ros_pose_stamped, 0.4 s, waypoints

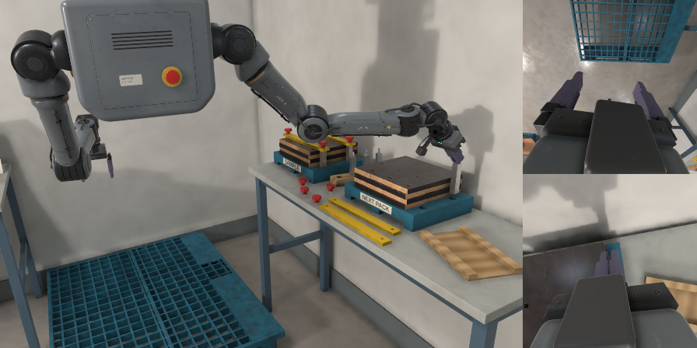R -66 -948 1057, 10 -64 -77, -99 -16 0, 6. L 525 214 977, 0 0 -100, 0 -100 0, 94. Base. Camera -1128 45 1501, 90 -27 -34, -30 -95 -5
right_pose: {position: {x: -0.0659, y: -0.9484, z: 1.0568}, orientation: {x: 0.715, y: -0.609, z: 0.261, w: 0.221}}
right_gripper: {position: 0.0064}
left_pose: {position: {x: 0.5247, y: 0.2139, z: 0.9768}, orientation: {x: -1.000, y: 0.000, z: 0.000, w: 0.000}}
left_gripper: {position: 0.0940}
base: {forward: 0.0000, left: 0.0000, turn_left: 0.000}

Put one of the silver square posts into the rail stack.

right_pose: {position: {x: -0.0644, y: -0.9486, z: 1.0466}, orientation: {x: 0.715, y: -0.609, z: 0.261, w: 0.222}}
right_gripper: {position: 0.0000}
left_pose: {position: {x: 0.5247, y: 0.2134, z: 0.9767}, orientation: {x: -1.000, y: 0.000, z: 0.000, w: 0.000}}
base: {forward: -0.0001, left: -0.0001, turn_left: 0.000}
